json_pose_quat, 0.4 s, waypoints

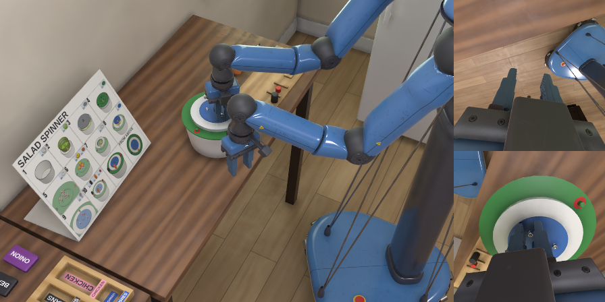R 575 -125 146, 0 0 -100, 98 20 0, 17. L 541 117 177, 0 0 -100, -86 -51 0, 41. Base. Camera 651 1219 1458, -5 -67 -74, -100 6 0
{"right": {"position": [0.575, -0.125, 0.146], "rotation": [0.000, -0.633, -0.774, -0.001], "gripper": 0.017}, "left": {"position": [0.541, 0.117, 0.177], "rotation": [0.001, -0.868, 0.496, -0.001], "gripper": 0.041}, "base": [0.000, 0.000, 0.000]}

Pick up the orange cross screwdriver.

{"right": {"position": [0.575, -0.125, 0.152], "gripper": 0.023}}
